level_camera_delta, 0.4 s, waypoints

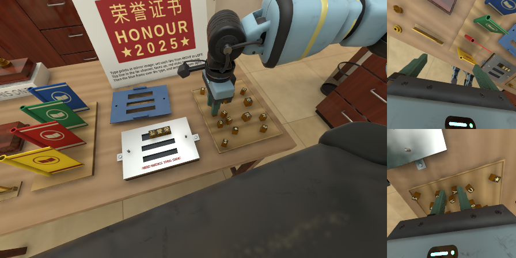R 60 360 307, -1 100 1, -24 -1 97, 29. L -437 189 104, 0 100 0, 85 0 53, 110. Base. Head -20 58. Camera 422, 0 85 53, 100 0 0

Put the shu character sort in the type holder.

R629503556500503499500 L500500500500500500500 B500500500 E500500
